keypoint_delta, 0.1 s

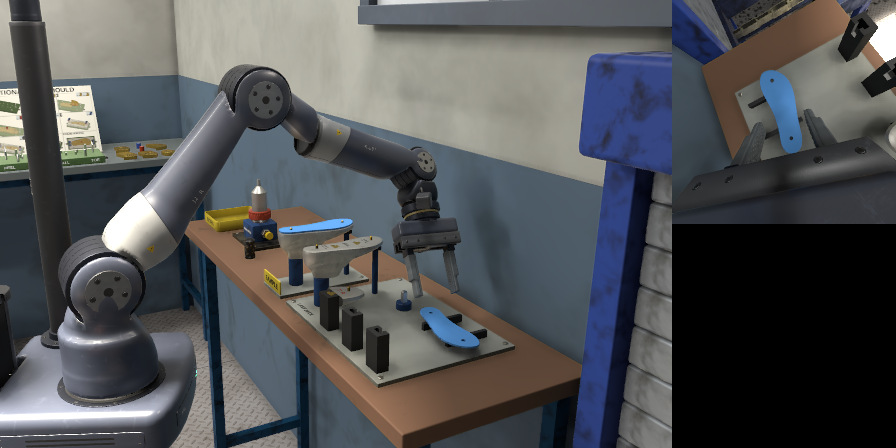R 174 448 1086, 15 83 -54, -96 0 -27, 58. Base. Camera 1389, 0 29 96, 100 0 0

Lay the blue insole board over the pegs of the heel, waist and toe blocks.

R500507500
